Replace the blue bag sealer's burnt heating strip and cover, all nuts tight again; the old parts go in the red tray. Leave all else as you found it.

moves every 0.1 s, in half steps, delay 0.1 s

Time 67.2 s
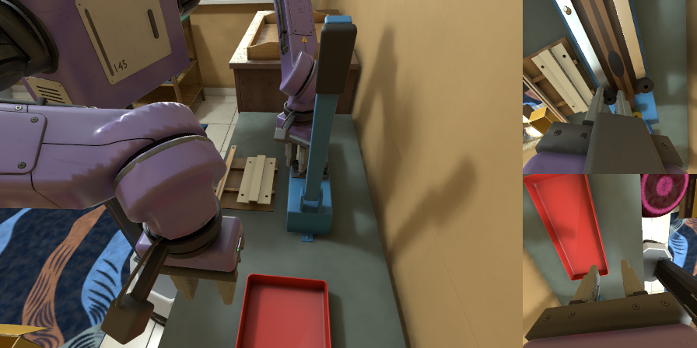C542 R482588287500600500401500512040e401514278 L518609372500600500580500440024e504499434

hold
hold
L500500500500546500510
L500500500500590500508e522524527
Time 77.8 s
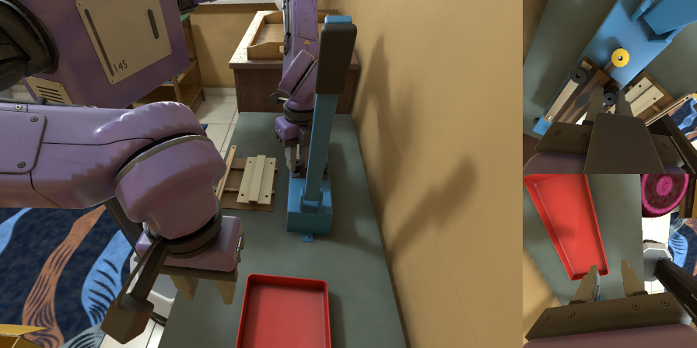C542 R482588287500600500401500512040e401514278 L518609372500600500418500443024e513514446

L500500500500368500500
L500500500500368500500e485466477
L500500500500368500500
L500500500500368500500e480464472
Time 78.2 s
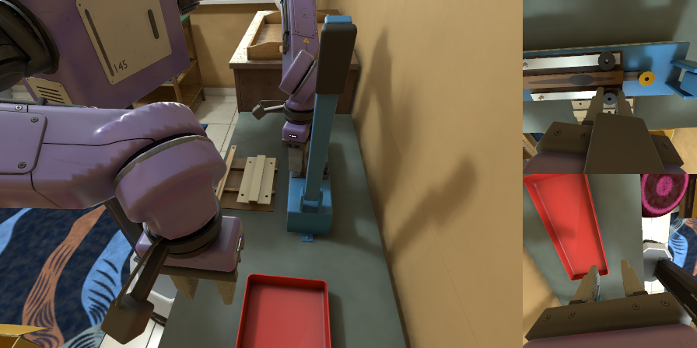C542 R482588287500600500401500512040e401514278 L518609372500600500484500401024e510508442

L500500500500368500500
L500500500500368500500e473464469
L500500500500374500500
L500500500500412500500
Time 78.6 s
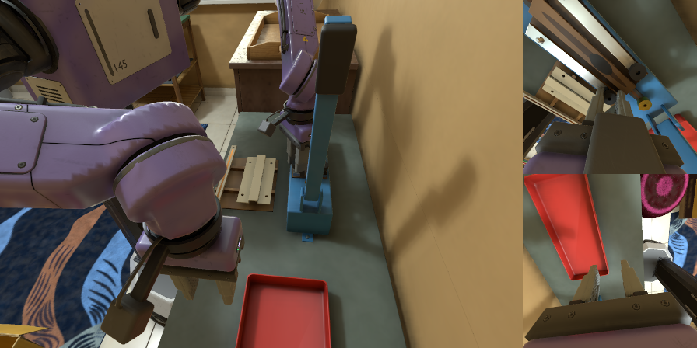C542 R482588287500600500401500512040e401514278 L518609372500600500560500420024e506501436

hold
L500500500500486500500
hold
hold
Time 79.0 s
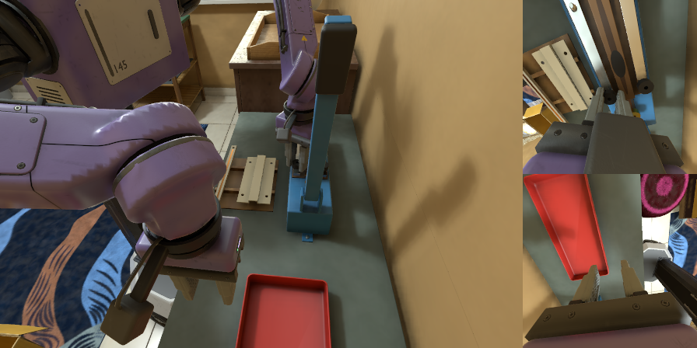C542 R482588287500600500401500512040e401514278 L518609372500600500581500441024e504499435

L500500500500546500510e514514517
L500500500500590500508
L500500500500622500500e531536538
L501500502500630500500
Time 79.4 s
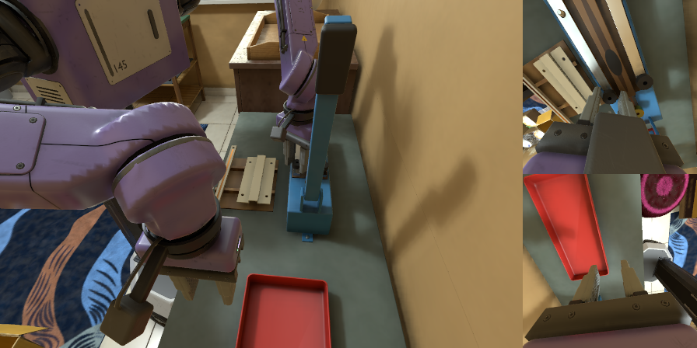C542 R482588287500600500401500512040e401514278 L518609372500600500558500418032e507503438

L501500502500632500500e526540534
L500500500500632500500
L500500500500632500500e521542529
L500500500500632500500
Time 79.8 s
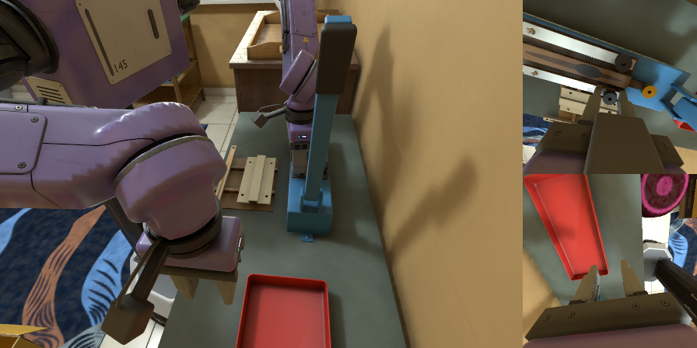C542 R482588287500600500401500512040e401514278 L518609372500600500481500402032e511510443

L501500502500632500500e516542525
L500500500500632500500
L500500500500632500500e512538521
L500500500500632500500
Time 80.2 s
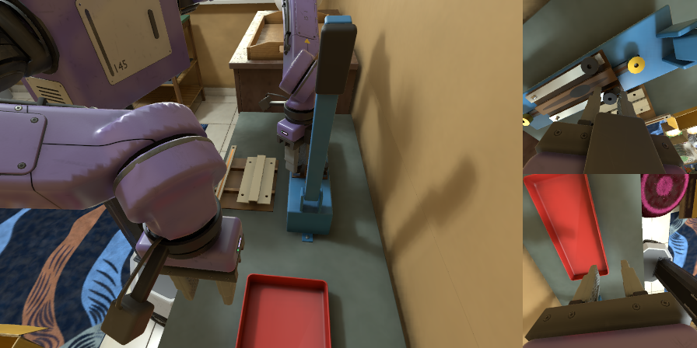C542 R482588287500600500401500512040e401514278 L518609372500600500416500446032e514516447

L501502502500632500500e510540517
L501502502500632500500
L500500500500632500500e506536519
L500500500499632498500
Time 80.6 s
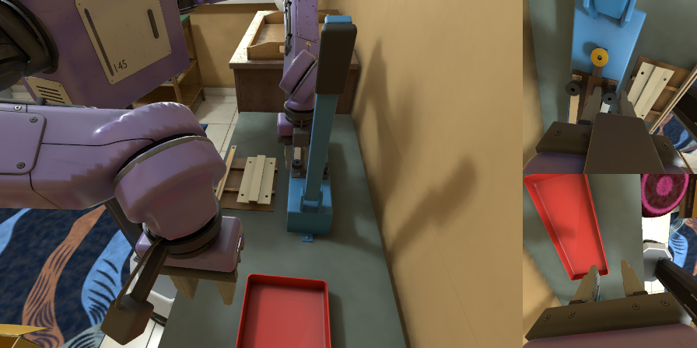C542 R482588287500600500401500512040e401514278 L519609372500600500403500523032e515523450

L500500500499632498500e504534511
L500500500500632500500
L498500501500632500500e503532510
L500500500500632500500
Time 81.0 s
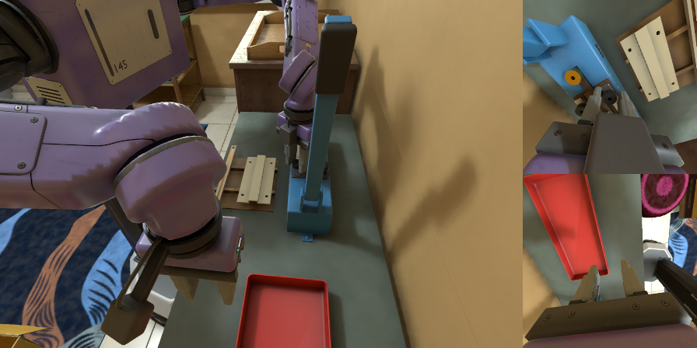C542 R482588287500600500401500512040e401514278 L518609372500600500450500586032e516528452

L498500501500632500500e501532513
L500500500500632500500
L500500500500632500500e499530507
L500500500500632500500
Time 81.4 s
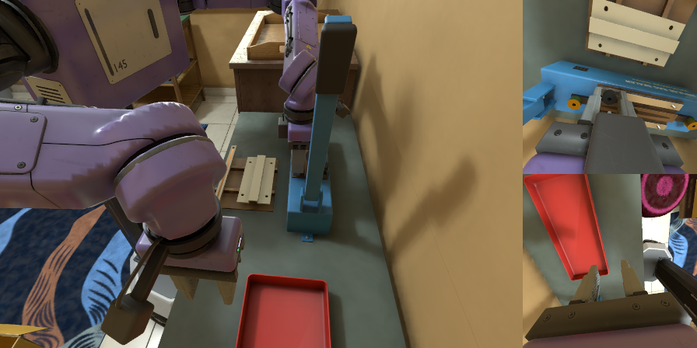C542 R482588287500600500401500512040e401514278 L518609372500600500527500596032e516533454

L500500500500632500500e498532505
L500500500500618500487
L500502500500544500500
L500500500500458500500e500492504
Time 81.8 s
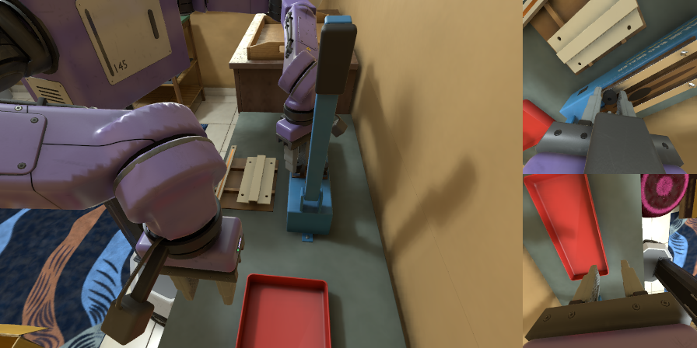C542 R482588287500600500401500512040e401514278 L518609372500600500586500552023e516537454

L500500500500396500500
L500500500500372500500e501478497
L500500500500368500500
L500500500500368500500e501472497
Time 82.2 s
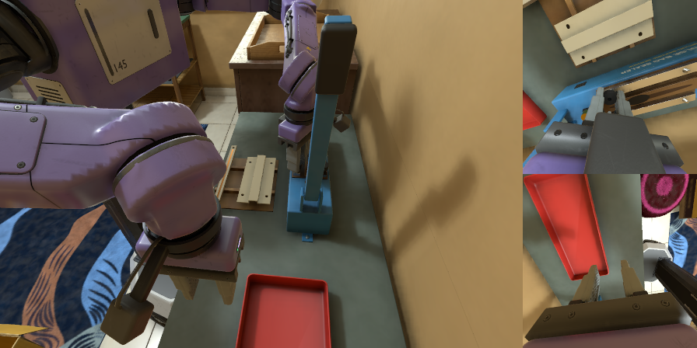C542 R482588287500600500401500512040e401513278 L518609372500600500544500590023e516533454

L500500500500368500500
L500498500500366500500e500472491
L500498500500368500500
L500498500500368500500e498470492
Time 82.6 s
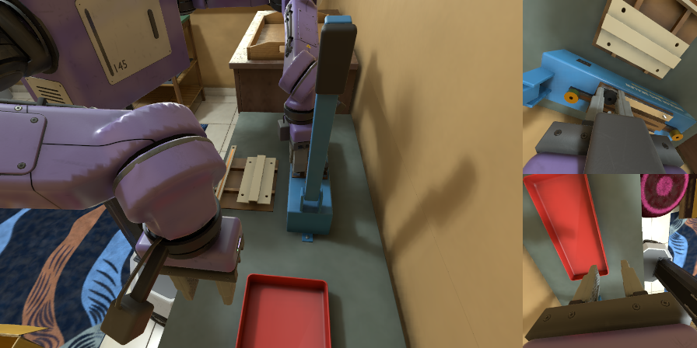C542 R482588287500600500401500512040e401514278 L518609372500600500465500594023e516528452

L500498500500368500500
L500498500500368500500e497470490
L500498500500368500500
L500498500500368500500e495470487
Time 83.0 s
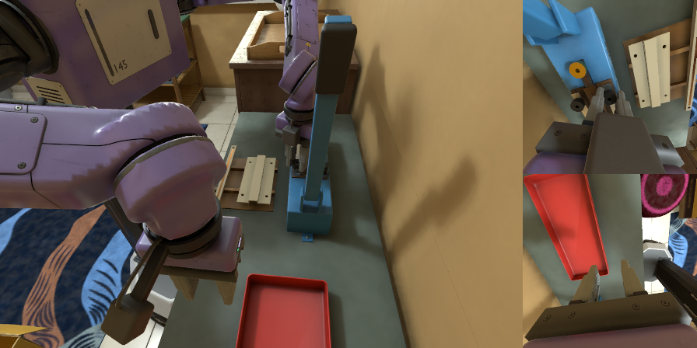C542 R482588287500600500401500512040e401514278 L518609372500600500408500540023e515522450

L500498500500366500500
L500498500500366500500e492468486
L500498500500368500500
L500498500500368500500e490468483
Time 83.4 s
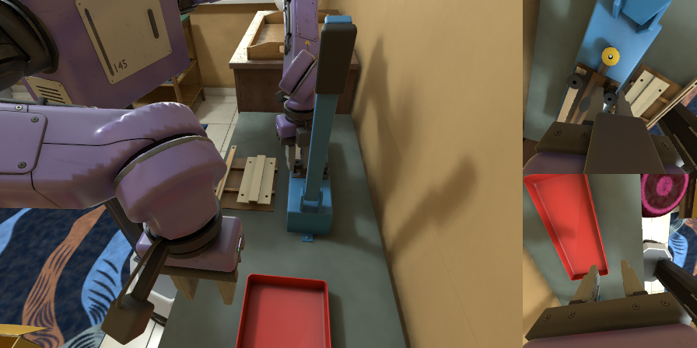C542 R482588287500600500401500512040e401514278 L518609372500600500408500461023e514516448

L500498500500368500500
L500498500500368500500e485462478
L500498500500368500500
L500498500500368500500e482462476
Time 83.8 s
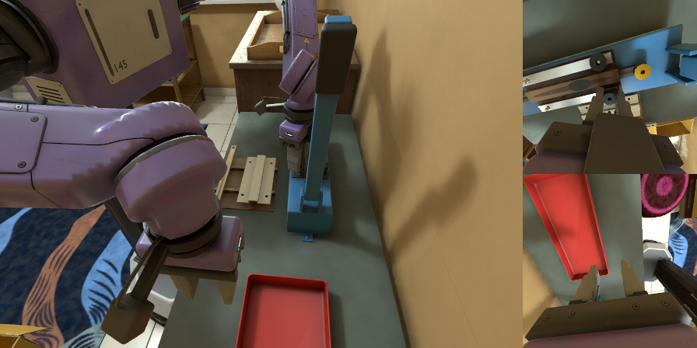C542 R482588287500600500401500512040e401514278 L518609372500600500464500407023e511510444

L500498500500368500500
L501498502500368500500e477464472
L501498502500368500500
L500498500500374500500e474466471
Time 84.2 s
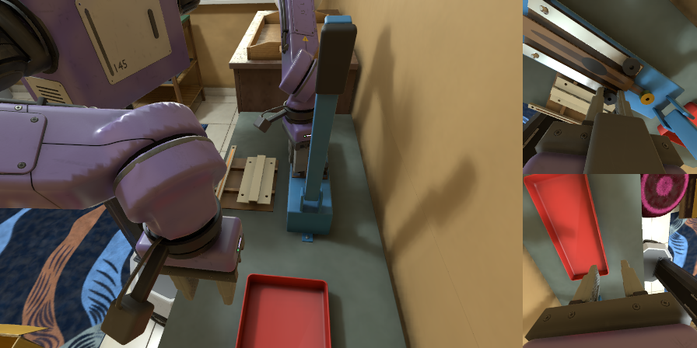C542 R482588287500600500401500512040e401514278 L518609372500600500543500410023e507503438

L500496500500412500500
L500494500
L501492502
L501490502500498500500
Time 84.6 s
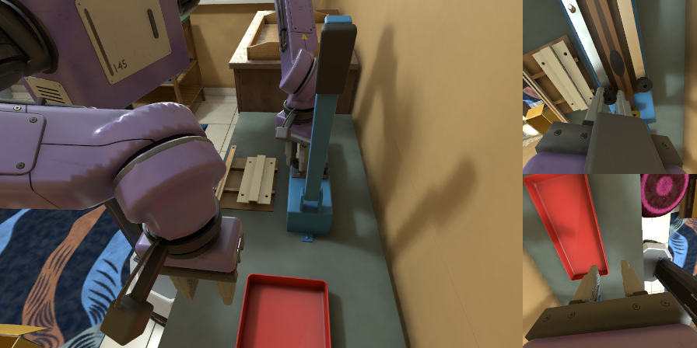C542 R482588287500600500401500512040e401514278 L518608372500600500580500440023e505499436

hold
hold
hold
hold
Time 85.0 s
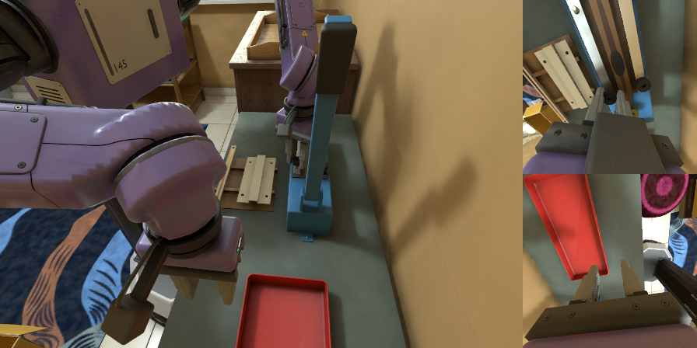C542 R482588287500600500401500512040e401514278 L519607372500600500581500441023e505499436

L495480507500512500500
L487464519500526500500
L476464539500560500500e506476556
L464480559500592500500e516490574
L456496573500614500500e521502582
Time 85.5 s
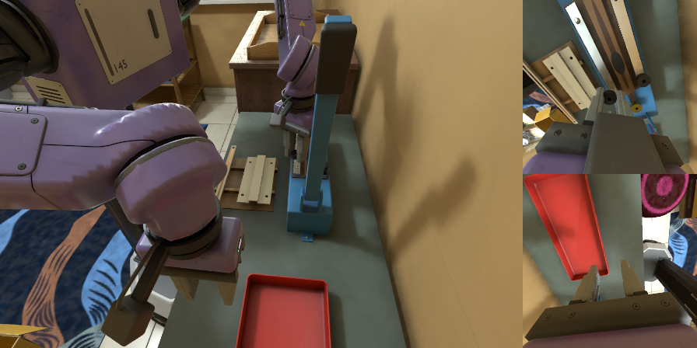C542 R482588287500600500401500512040e401514278 L516602377500600500565499424023e505495444

L455506576501620502500e521510582
L454514574503620501500e521520578
L455524571503622501500e520528572
L457534566500622500500e519538563
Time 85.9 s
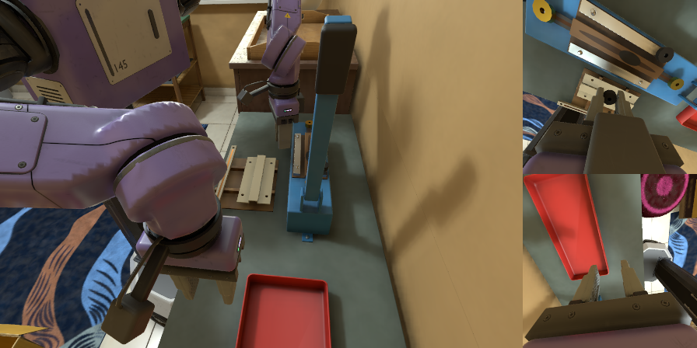C542 R482588287500600500401500512040e401514278 L508603390500600500498500400023e509498458

L460542564500622500500e518544556
L462550563500622500500e516546553
L462552563502622499500e513548548
L462554563502622499500e511546544
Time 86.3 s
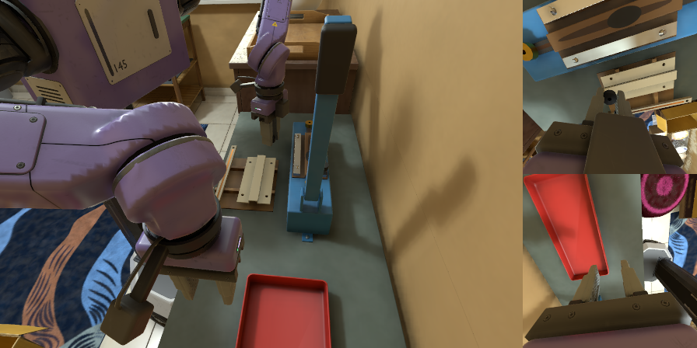C542 R482588287500600500401500512040e401514278 L501611401500600499430500428023e512506468

L463554560502620499500e508544539
L466552554500610500500e505542534
L473552545500596500500e505540525
L483554530500562500500e507538508
